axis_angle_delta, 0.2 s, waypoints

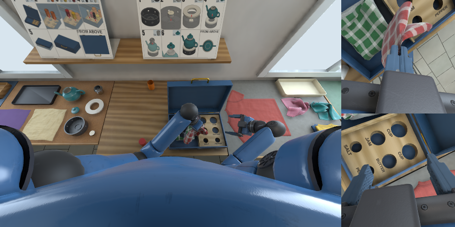R 375 -360 194, 41 48 -78, 91 -26 31, 93. L 348 -142 213, 4 -28 -96, -71 -68 17, 3. Base. Head 0 63. Camera 93 0 893, 45 0 -89, 0 -100 0

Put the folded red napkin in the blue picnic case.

right position: 0.0 0.0 0.0
left position: 1.0 1.1 -1.1; rotation: 0.45 0.89 0.00 1.1; gripper: 0.0
base: 0.0 0.0 0.0
